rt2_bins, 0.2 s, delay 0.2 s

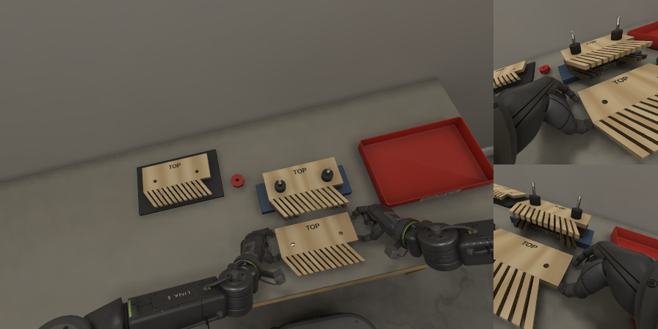R 415 -113 14, 0 47 -88, 100 0 0, 26, tips 20 13 104, 15 66 105, 5 37 62, -8 34 56, -18 33 51. L 411 105 14, 2 -47 -88, -100 -3 0, 27, tips 19 -12 104, 15 -67 106, 5 -36 62, -8 -34 56, -18 -33 50. Base. Camera 253 107 814, 44 3 -90, -17 -98 -11

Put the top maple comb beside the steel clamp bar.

0 128 128 128 128 128 128 173 124 127 129 127 129 128 128 128 128 128 128 128 128 128 128 128 128 128 128 128 128 167 125 128 128 128 128 128 128 128 128 128 128 128 128 128 128 128 128 128
